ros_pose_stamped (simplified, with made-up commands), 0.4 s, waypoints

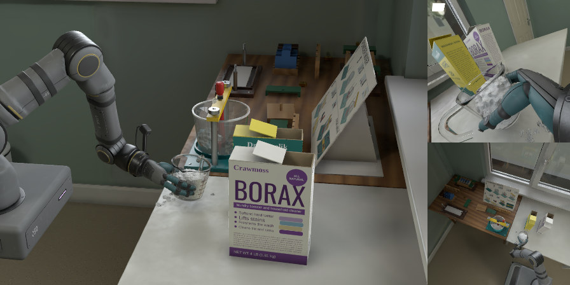R 447 249 67, 89 29 -34, 31 -95 0, 81, tips 10 -12 102, 17 83 105, 2 81 105. Base. Camera 744 -1123 821, -15 89 -42, 99 16 -1
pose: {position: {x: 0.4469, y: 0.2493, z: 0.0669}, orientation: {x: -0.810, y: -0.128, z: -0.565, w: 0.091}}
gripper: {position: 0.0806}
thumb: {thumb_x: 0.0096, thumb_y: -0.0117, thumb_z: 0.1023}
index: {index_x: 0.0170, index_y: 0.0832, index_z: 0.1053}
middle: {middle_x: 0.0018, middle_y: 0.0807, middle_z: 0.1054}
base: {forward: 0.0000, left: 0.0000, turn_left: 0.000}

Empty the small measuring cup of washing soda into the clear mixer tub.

pose: {position: {x: 0.4350, y: 0.2745, z: 0.0805}, orientation: {x: -0.796, y: -0.190, z: -0.558, w: 0.134}}
gripper: {position: 0.0664}
thumb: {thumb_x: 0.0136, thumb_y: 0.0340, thumb_z: 0.1046}
index: {index_x: 0.0166, index_y: 0.0550, index_z: 0.1061}
middle: {middle_x: 0.0033, middle_y: 0.0568, middle_z: 0.1023}
base: {forward: 0.0000, left: -0.0001, turn_left: 0.000}
